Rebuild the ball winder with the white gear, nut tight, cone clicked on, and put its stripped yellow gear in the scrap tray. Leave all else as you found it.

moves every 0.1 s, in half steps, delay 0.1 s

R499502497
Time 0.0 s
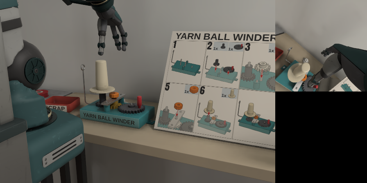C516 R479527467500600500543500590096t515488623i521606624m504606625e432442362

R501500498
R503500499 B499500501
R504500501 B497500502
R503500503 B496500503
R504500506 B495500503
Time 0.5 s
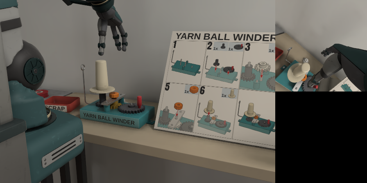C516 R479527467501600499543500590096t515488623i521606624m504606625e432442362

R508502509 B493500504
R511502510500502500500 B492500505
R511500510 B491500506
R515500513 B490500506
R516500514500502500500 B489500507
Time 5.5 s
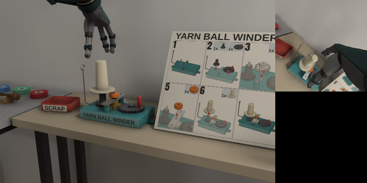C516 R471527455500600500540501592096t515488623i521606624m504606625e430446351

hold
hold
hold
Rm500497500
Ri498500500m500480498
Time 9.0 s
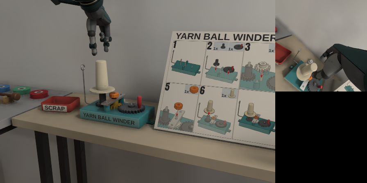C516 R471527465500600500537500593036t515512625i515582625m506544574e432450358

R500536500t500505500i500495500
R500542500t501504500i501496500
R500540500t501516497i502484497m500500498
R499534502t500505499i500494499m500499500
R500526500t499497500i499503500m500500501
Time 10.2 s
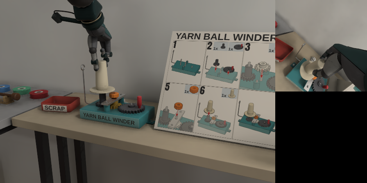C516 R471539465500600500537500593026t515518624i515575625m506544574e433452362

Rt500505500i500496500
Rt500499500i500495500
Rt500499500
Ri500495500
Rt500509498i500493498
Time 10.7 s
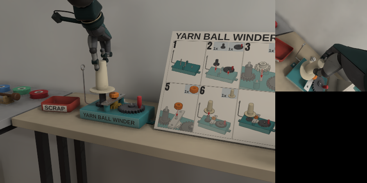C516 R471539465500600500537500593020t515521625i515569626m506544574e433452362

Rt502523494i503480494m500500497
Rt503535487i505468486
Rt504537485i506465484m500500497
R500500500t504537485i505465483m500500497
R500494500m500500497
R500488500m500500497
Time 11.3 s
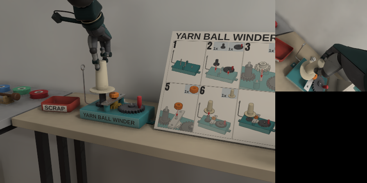C516 R470539465500600500537500593015t515525624i516567625m506544570e433452362

R500478500m500500497
R500474500
R500478500i506465484m500500497
R500482500
R500488500m500500497
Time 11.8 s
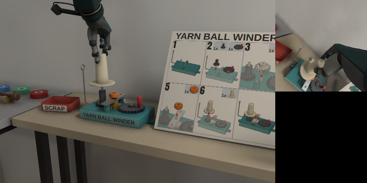C516 R471533465500600500537500593015t515525624i515567625m506544565e433451360

hold
hold
hold
R491492495500498500500t503530489i505471488m500501500
R477482492500496500500t502525492i504476491
R458486486500494500500t503522494i501479493
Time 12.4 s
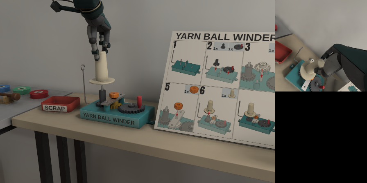C516 R470531465500600500537500593016t515525624i518567625m506544563e432450359

R445502482500492500500t504519495i497481494
R432520477500488500500t504517496i501483495
R422536476498486499500t503517496i502485496
R423550477497486501500t502516496i502486496
R429560478499488502500t501515496
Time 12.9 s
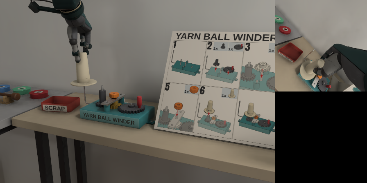C516 R455533460500600500528500596017t516524624i515567625m506545563e427447353

R439570482499490502500t501514497i502487497
R448576485500492500500i502487497
R463574492500494500500
R477564494500496500500
R488554498t500513497
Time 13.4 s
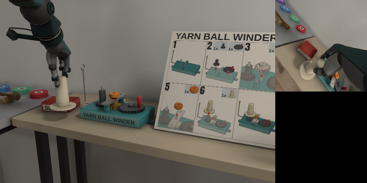C516 R440551455500600500520500598017t516524624i515568625m506545563e424448356

R494542498
R496528499
R498516499
R500508500500500500500
hold
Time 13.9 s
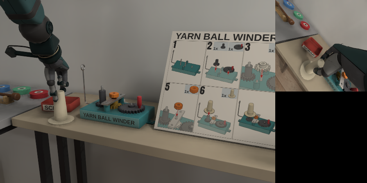C516 R439560455500600500519500598017t516524624i515568625m506545563e425450361

hold
R500502500t500506499i501493499
Rt500501500i500500501
Rt500498500i500502500
R500502500t500496500i500504500
R500500500t500496500i500504499
R500494500m500500501
R500484500i500502500m500499505
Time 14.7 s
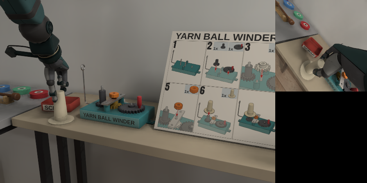C516 R439560455500600500519500598024t516520625i515573625m506545563e425450361

R500474500m500500506
R500458500t499500500m500500506
R504444501m500500506
R518438502500504500500m500499505
R539440504500508500500
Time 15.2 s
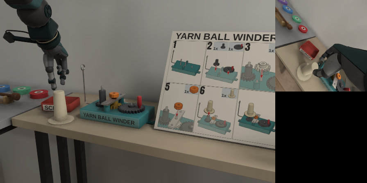C516 R439549455500600500519500598025t515519625i515574626m506544572e424447356

R570462511500514500500
R597488513500518500500
R609506515500520500500
R611512514500520500500
R610522511500518500500
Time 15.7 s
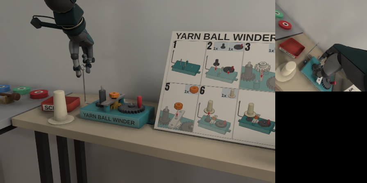C516 R461542458500600500533500594025t515519625i515574626m506543574e428448356

R604532511501516498500
R575548508501512498500
R545560504
R521560501
R507550498
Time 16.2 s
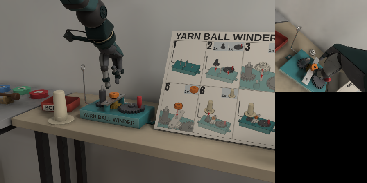C516 R480553461500600499543501590025t515519625i515574626m506543574e438455365

R503536499
R501522498
R501512498
hold
hold
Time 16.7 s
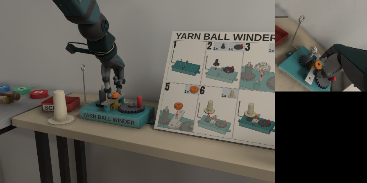C516 R480560461500600500543500590025t515519625i515574626m506543574e440457368

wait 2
Rt500506500i500494500
hold
Rt500505500i500494500
Rt500505500i500494500
Rt500499500i500494500
Rt500499500i500496500
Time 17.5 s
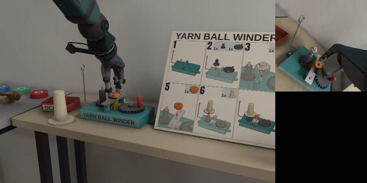C516 R480560461500600500543500590016t515525625i515567626m506543574e440457368

Rt501506498i501494498
Rt501512498i501490497m500500497
Rt501515497i502486496
Rt501513497m500500497
Rt501514497i502486496m500500497
Rt501511497i502488496m500500497
Rt501507499i501492498m500500497
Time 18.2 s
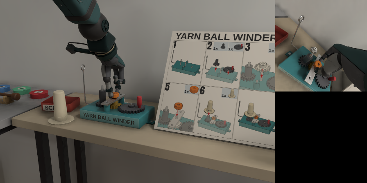C516 R480560461500600500543500590013t515526624i515565626m506544570e440457368

Rt501506499i501493499m500500497
Rm500500497
Ri501493498m500501498
hold
hold
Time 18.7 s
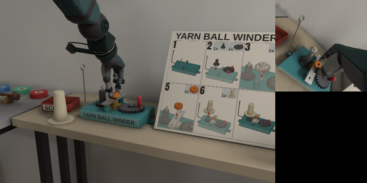C516 R480560461500600500543500590014t515525625i515566626m506544565e440457368

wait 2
Rm500500501
Rt500496500i500504500m500500502
Rt500495500i500505500m500500503
Rt501496500m500500503
Ri499502500m500500503
Rt502499500
Rt501501500i499499500
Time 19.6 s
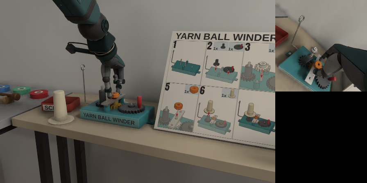C516 R480560461500600500543500590021t516521625i515571625m507544570e440457368

Rt501506499i501493499m500500501
Rt501514498i502486498
Rt500517497i502483497m500500502
Rt496515497i502485496
Ri503485496
Rt496515496i504485495
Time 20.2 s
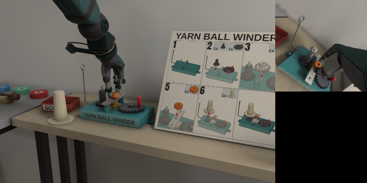C516 R480560461500600500543500590013t515526624i515565626m507544571e440457368

Rt496516496i504484495
Rt496517497i504484495
Rt497518497i504484495
Rt499519497i503483495
Rt500519497i500483495
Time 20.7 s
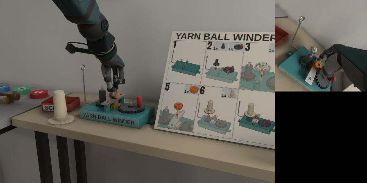C516 R480560461500600500543500590008t505530624i526562625m507544572e440457368

Rt502518498i498483496
Rt495501500i503498500
Rt495498500i505501500
Rt496497500i504503500
Rt501494500i499506500
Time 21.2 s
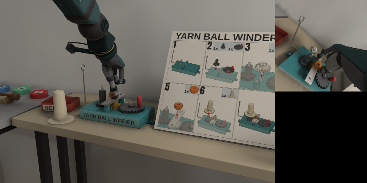C516 R480560461500600500543500590006t498531625i532560626m507544572e440457368

Rt509492500i491509500
Rt516491500i484508500
Rt517494500i485505500
Rt510501499i491498499
Rt505510498i498490498
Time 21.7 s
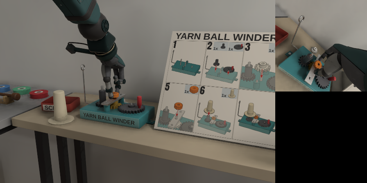C516 R480560461500600500543500590020t514522625i516570626m507544572e440457368

Rt501516497i501484497
Rt497515497i502484497
hold
Rt497515496i504485495
Rt497516496
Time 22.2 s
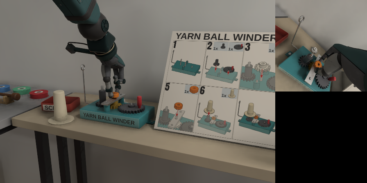C516 R480560461500600500543500590014t514526624i515565626m507544572e440457368

Rt497517497i505484495
Rt497518497i504484495
Rt498519497i503483495
Rt500519497i501483495
Rt502518498i499483496
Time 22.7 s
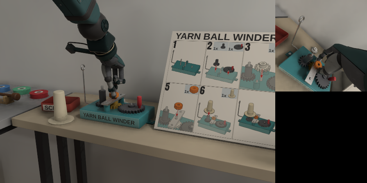C516 R480560461500600500543500590008t504530624i525562625m507544572e440457368

Rt496502500i504497500
Rt495499500i504500500
Rt495497500i504502500
Rt498496500i501504500
Rt506493500i494508500
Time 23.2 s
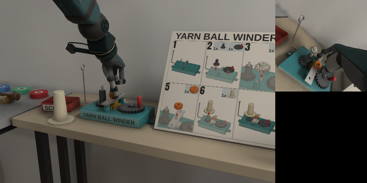C516 R480560461500600500543500590007t496530625i533561626m507544572e440457368

Rt514491500i487509500
Rt518492500i484507500
Rt513498499i488501499
Rt507506499i495493499
Rt502514497i500485497
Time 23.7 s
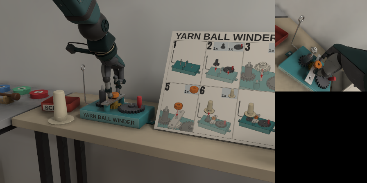C516 R480560461500600500543500590019t515523625i515569625m507544572e440457368

Rt501517497i502483497
Rt497515497i503485496
Rt496515497i503485496
Ri504485495
Rt497516496i505484495
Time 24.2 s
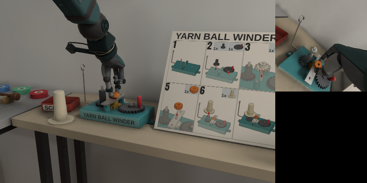C516 R480560461500600500543500590013t513526625i516565626m507544572e440457368

Rt497518496
Rt498519497i504483495
Rt500519497
Rt502518498i500483495
Rt504517498i497484495
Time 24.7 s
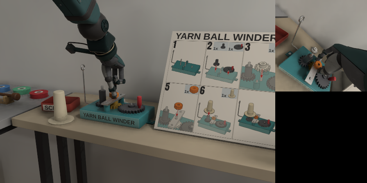C516 R480560461500600500543500590005t502532624i528560625m507544572e440457368

Rt496500500i503499500
Rt494497500i504502500
Rt496496500i503504500
Rt502493500i497506500
Rt511491500i489509500
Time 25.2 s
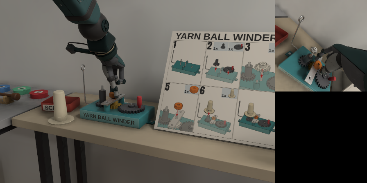C516 R480560461500600500543500590009t497529625i532563625m507544572e440457368

Rt517492500i484508500
Rt515496500i486504500
Rt509503499i493496499
Rt504511498i499488498
Rt502516497i502483497
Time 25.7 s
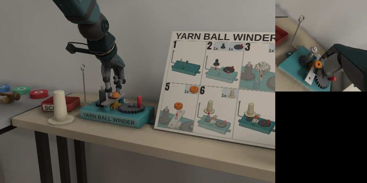C516 R480560461500600500543500590017t516524624i515567625m507544572e440457368

Rt497515497i502485497
Ri503485496
Rt496515496
Rt497516496i504485495
Rt497517496i504484495
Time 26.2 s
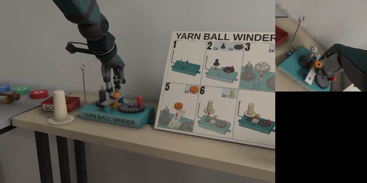C516 R480560461500600500543500590013t512526624i517565626m507544572e440457368

Rt498518497i505484495
Rt499519497i503483495
Rt501519498
Rt502518498i498483496
Rt496502500i504498500
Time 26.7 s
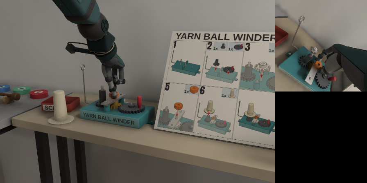C516 R480560461500600500543500590006t502532625i527561625m507544572e440457368

Rt495499500i505500500
Rt495497500i504503500
Rt500495500i500505500
Rt508492500i493508500
Rt515491500i485508500
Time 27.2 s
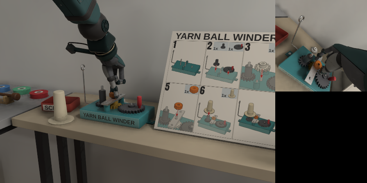C516 R480560461500600500543500590009t498529625i532563626m507544572e440457368

Rt517493500i484506500
Rt512499499i490500499
Rt506508498i497491498
Rt502515497i501484497
Rt501516497i502484497
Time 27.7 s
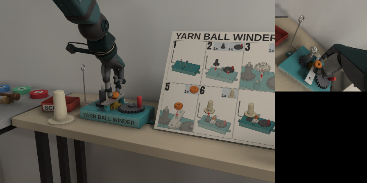C516 R480560461500600500543500590015t516525624i515566625m507544572e440457368

Rt496515497
Ri503485496
Rt496516496i504485495
Rt496517496i504484495
Rt497518497i505484495
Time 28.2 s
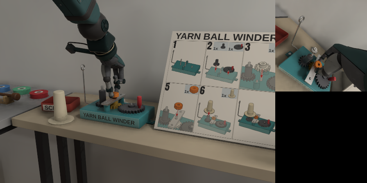C516 R480560461500600500543500590012t511527624i519564626m507544572e440457368

Rt498519497i504483495
Rt500519497i502483495
Rt502518497i499483495
Ri496484495
Rt496500500i503500500
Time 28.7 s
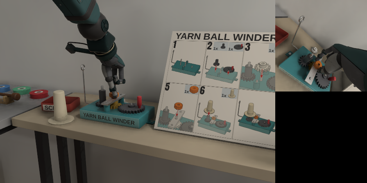C516 R480560461500600500543500590003t501533624i530559625m507544572e440457368

Rt495497500i504503500
Rt496496500i502505500
Rt503492500i496507500
Rt512491500i488509500
Rt518492500i484507500
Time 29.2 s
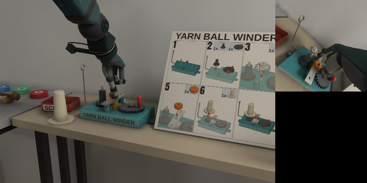C516 R480560461500600500543500590015t502526624i527566625m507544572e440457368

Rt514496500i487503500
Rt508504499i494495499
Rt503513498i500487498
Rt501517497i502483497
Rt497515497i502485496
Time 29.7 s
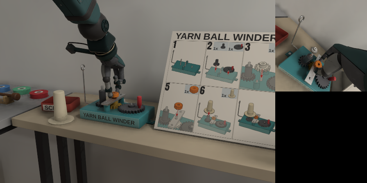C516 R480560461500600500543500590014t516526624i515566625m507544572e440457368

hold
Rt496515496i503485495
Rt497516496i505485495
Rt496517497i505484496
Rt497518497i504484495
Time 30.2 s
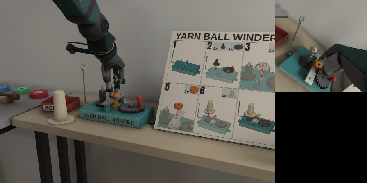C516 R480560461500600500543500590012t509527624i521564625m507544572e440457368

Rt499519497i502483495
Rt501519497i501483495
Rt503518498i499483496
Rt496501500i504498500
Rt495498500i504502500
